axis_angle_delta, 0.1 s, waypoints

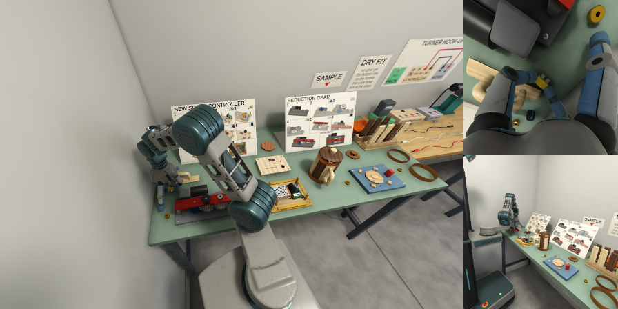R 539 235 21, 0 0 -100, 42 91 0, 25, tips 0 -22 157, 111 0 148, 0 22 157, -112 0 148. Base. Camera 15 134 698, 65 -26 -71, -37 -93 0

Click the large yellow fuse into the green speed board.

position: 0.0 0.0 0.6; rotation: 0.41 0.10 0.91 0.6; gripper: 1.1; thumb: 0.0 0.3 -0.1; index: 0.0 0.0 0.0; middle: 0.0 -0.4 -0.2; ring: 0.0 0.0 0.0
base: 0.0 0.0 0.0
